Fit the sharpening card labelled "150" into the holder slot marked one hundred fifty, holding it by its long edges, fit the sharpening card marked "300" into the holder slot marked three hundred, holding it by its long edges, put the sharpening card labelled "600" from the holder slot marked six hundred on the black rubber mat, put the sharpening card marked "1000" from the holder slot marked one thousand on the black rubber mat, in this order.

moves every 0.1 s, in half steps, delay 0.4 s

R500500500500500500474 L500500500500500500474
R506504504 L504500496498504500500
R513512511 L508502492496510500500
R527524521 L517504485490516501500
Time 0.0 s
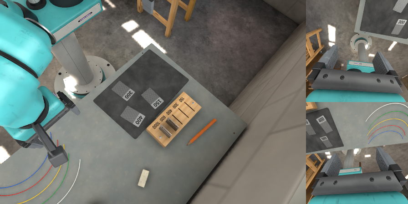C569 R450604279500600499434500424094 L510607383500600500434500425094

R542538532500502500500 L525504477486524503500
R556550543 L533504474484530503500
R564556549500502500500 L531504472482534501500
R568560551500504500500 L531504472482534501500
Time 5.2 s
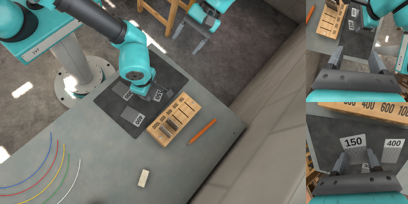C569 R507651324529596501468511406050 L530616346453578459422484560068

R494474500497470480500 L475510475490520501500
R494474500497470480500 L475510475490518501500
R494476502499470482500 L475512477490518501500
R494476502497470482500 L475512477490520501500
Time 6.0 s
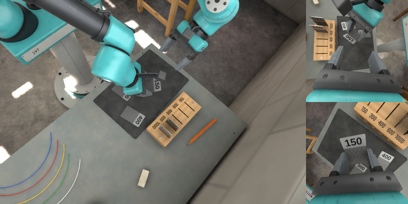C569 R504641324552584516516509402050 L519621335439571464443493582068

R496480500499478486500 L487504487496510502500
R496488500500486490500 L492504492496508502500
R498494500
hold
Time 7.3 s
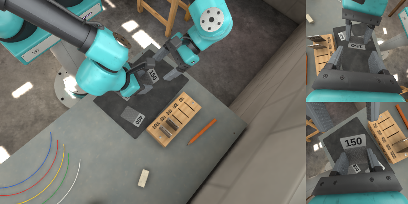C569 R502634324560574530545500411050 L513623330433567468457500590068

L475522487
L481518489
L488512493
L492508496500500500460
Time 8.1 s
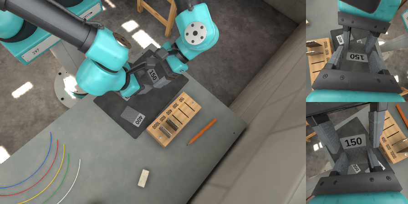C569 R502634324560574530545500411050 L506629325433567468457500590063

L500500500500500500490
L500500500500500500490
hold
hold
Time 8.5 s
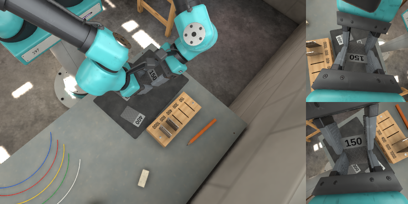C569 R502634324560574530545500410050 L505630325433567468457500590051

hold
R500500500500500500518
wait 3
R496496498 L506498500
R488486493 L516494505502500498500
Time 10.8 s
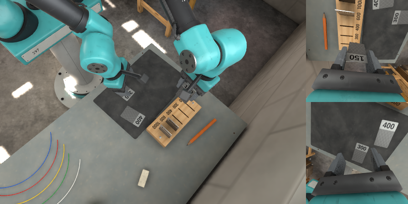C569 R486646327529596504479510403068 L538632313488599492433498574050

R480530509503530522500 L502522498
R477532511503530522500
R484532509501524516500 L500500500
R492532504500512508500
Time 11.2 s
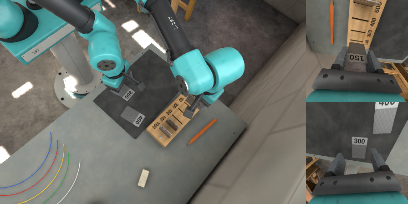C569 R481652329512599500456505410068 L544639310499600500429500570050

R496524500500504504500
hold
R500502500
L500500500
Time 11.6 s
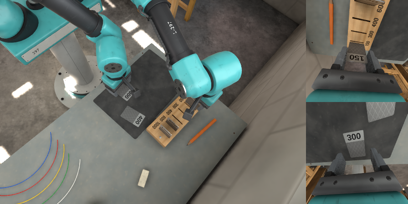C569 R478659330501600500441500419068 L544640310500600500429500570050

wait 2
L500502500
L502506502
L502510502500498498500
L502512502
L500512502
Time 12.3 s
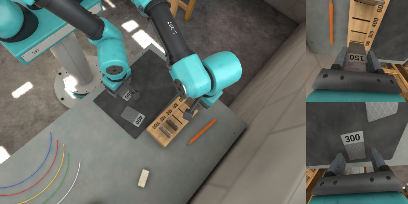C569 R478660330500600500441500420068 L544640310500600500429500570050

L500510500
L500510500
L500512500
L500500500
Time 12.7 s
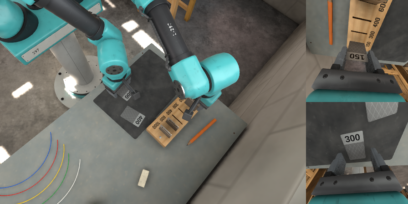C569 R478660330500600500441500419068 L545643310501600500428500569050

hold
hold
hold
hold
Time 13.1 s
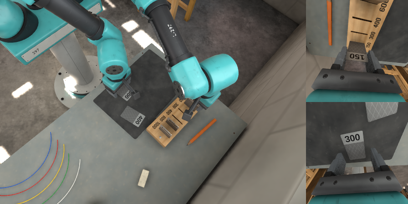C569 R478660330500600500441500419068 L545643310500600500428500569050

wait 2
L500496500
L500494500
L504492502500502500500
L506494504
L504502504502500502500
L500508502
L500512500
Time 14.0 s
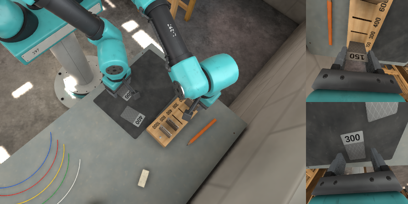C569 R478660330500600500441500419068 L545643310501600500428500570050

L500510500
L500512500
L500510500
L500512500
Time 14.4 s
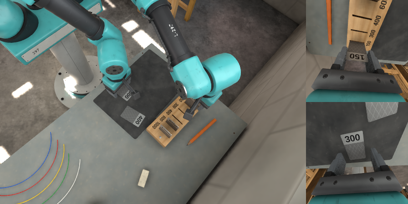C569 R478660330500600500441500419068 L545643311500600501428499570050

L500512500
L500512500
L500510500
L500510500
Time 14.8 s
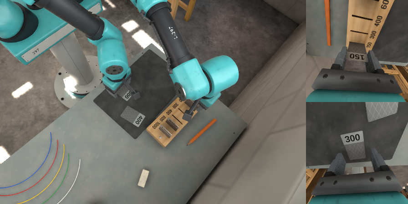C569 R478660330500600500441500419068 L545646311500600501428499570050

L500512500
L500512500
L500510500
L500500500
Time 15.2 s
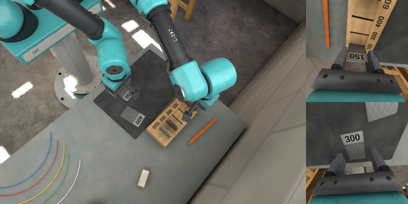C569 R478660330500600500441500419068 L545648311500600501428499570050

hold
hold
hold
hold
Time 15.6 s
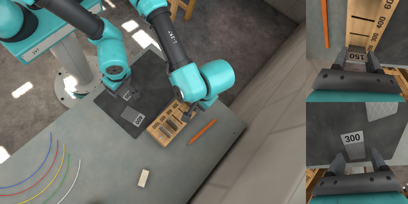C569 R478660330500600500441500419068 L545650311500600501428499570050

hold
R502508500 L500500500500500500518
R504516502
R502518502
R502518502
R502516500
R500512500500500500460
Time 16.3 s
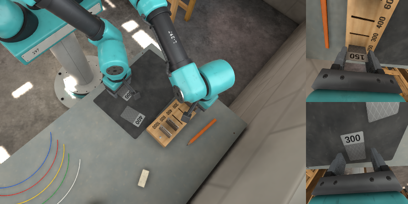C569 R478662331500600500441500420068 L545650311500600501428499570060

R500506500500500500460
R500506500500500500460
R500506500500500500460
R500506500500500500460
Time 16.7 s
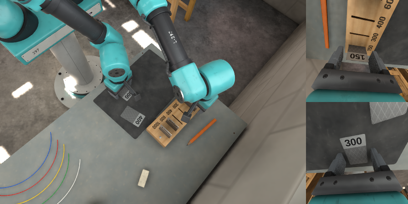C569 R479665331500600500441500419068 L545650311500600501428499570068

R500506500500500500490
R498506500500500500490
R498506500500500500490
hold
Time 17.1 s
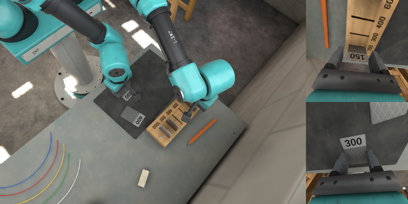C569 R479665331501600499441500420050 L545650311500600501428499570068

hold
R500506500
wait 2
R500494500500498500500 L500492500
R502482498500496498500 L500482500
R512470497500486490500 L500466500
R520466493499476482500 L498458502
R522466491497472480500 L488452505494504506500
R522470491497472478500 L477456511489506513500
R524472493499472478500 L469464516487508517500
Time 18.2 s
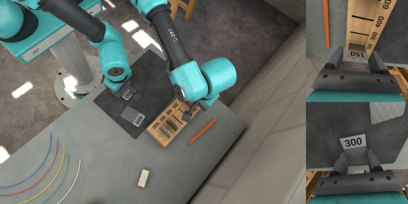C569 R480662330504600500445502417050 L545646311500600501428499570068

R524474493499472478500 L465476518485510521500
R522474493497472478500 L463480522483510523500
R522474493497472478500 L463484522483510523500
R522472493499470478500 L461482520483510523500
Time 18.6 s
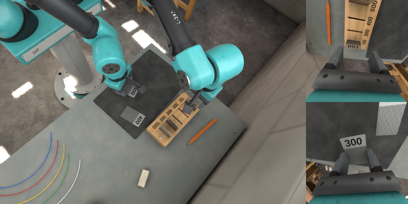C569 R485655329520598501465508407050 L541637313492599495431498573068

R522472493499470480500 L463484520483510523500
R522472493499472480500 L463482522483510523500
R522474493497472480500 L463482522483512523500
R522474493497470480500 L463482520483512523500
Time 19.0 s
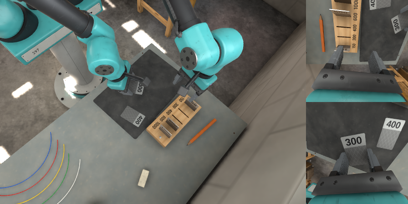C569 R490649327535594505488510401050 L532633317474595483438497578068

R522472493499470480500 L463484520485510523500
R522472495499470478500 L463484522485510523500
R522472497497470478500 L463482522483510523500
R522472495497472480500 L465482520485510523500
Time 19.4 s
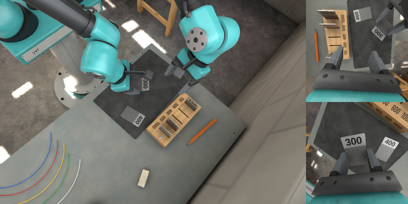C569 R495643326547587513511509401050 L524629322457586474445498584068

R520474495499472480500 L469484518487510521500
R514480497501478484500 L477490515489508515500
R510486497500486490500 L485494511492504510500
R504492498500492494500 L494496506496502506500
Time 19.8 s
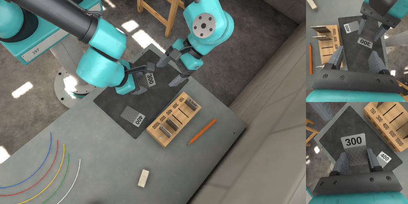C569 R500637325556579523533503406050 L516625327441574468452499588068

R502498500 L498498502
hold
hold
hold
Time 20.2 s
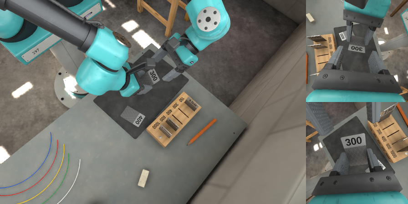C569 R502634324560574530545500411050 L512623329434567466455501589068

L498506498500500504500
L494512496498502508500
L486520491493502514500
L481526489491502518500
L479526489495500514500
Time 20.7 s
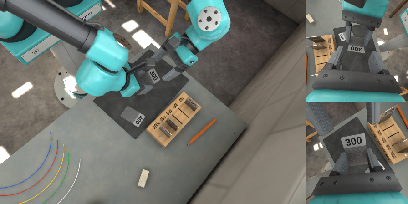C569 R502634324560574530545500411050 L512623329433567466455500589068

L480518491
L484512493
L490508496500500500460
L494504498500500500460
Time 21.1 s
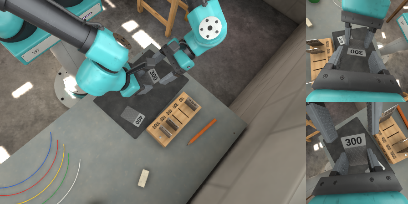C569 R502634324560574530545500411050 L509628327426558465456500590068

L498502498500500500460
L500500500500500500460
L500500500500500500490
L500500500500500500490
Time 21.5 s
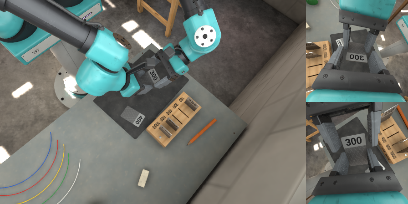C569 R502634324560574530545500411050 L506630326426557464456499590061

L500500500500500500490
hold
hold
hold
R500500500498500500518
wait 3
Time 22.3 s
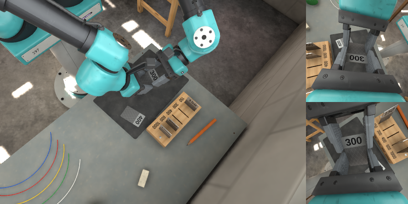C569 R502634324560574530545500411050 L506631326426557464456499590050

hold
hold
R496496498 L508498502500500498500
R490488496 L520496505502500496500
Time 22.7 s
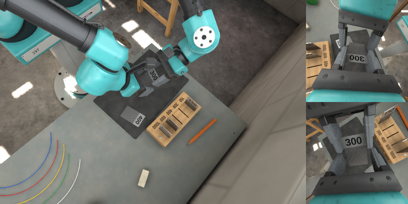C569 R502634324560574530545499411068 L506631326426557464456499590050

R475480487 L532496500506496490500
R455474474 L539498486515492481500
R438474463 L541496476519488473500
R424480452 L541498474521488471500
R418486450 L539500472519488471500
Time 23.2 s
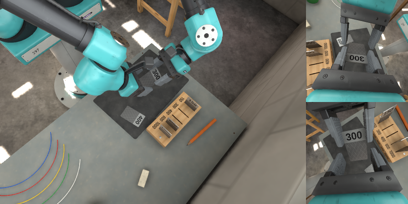C569 R499631323560574530545499411068 L510630326428560465455499589050

R417488448 L538502468520488469500
R416486450 L536502468522488469500
R418488450 L536502468522488469500
R419488448 L536504468520488469500
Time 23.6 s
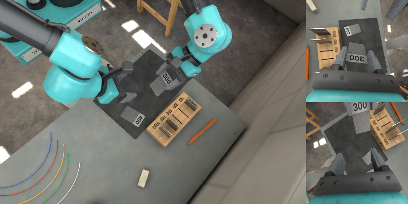C569 R484627313560574529545499411068 L519630321445578470447496585050

R417486448 L536506466520488469500
R416486450 L536510466521488471500
R419488448 L536510464521488471500
R422488450 L534520466519488471500
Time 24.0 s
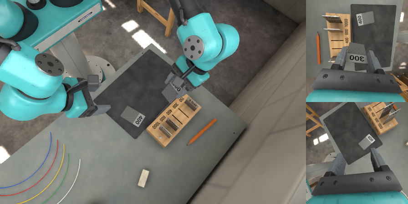C569 R465624302560574529545499411068 L527630314467592479439496579050

R430488456 L532530468519488471500
R446492465 L523536475515492479500
R463496476 L511536489
R481496487502500500500 L504526498
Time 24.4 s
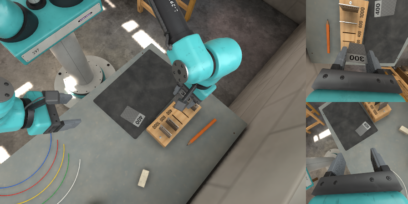C569 R447621291560574530545499411068 L535633307489599492431498573050

R492498496 L502512500500500498500
hold
hold
hold
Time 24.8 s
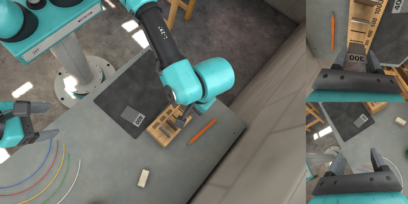C569 R438620285560574530545500411068 L538640304499600499428500570050

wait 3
L500502500
L500506500
L500510500
L502512502502498500500
L502512502
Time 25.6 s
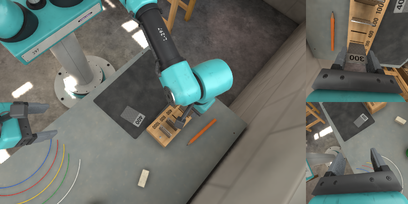C569 R438620285560574530545500411068 L538640303500600499429501570050

L500512500500500500500
L500510500
L500510500
L500512500
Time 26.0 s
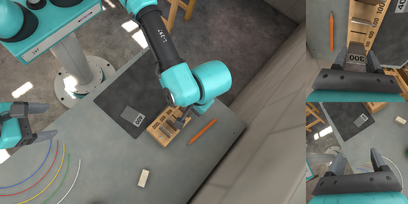C569 R438620285560574530545500411068 L538642304499600500428500569050

L500512500
L500512500
L500510500
L500510500
